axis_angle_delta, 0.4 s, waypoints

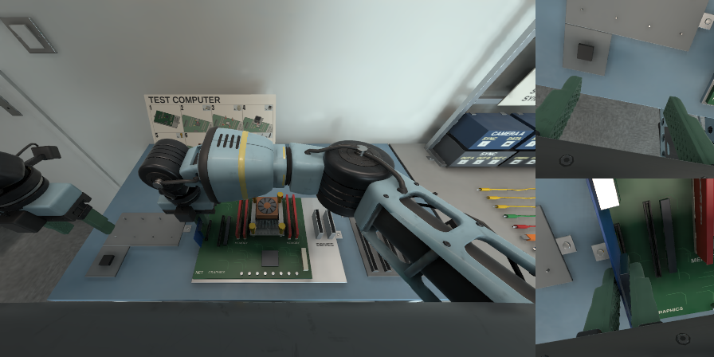R 400 174 90, 0 0 -100, 0 -100 0, 11. L 339 375 177, 0 -1 -100, -1 -100 1, 78. Base. Head 0 50. Camera 181 0 524, 64 0 -77, 0 -100 0

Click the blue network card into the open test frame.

right position: 0.0 -0.1 -1.0; gripper: 0.0
left position: 0.0 0.0 0.0
base: 0.0 0.0 0.0
head: 0.1 0.0
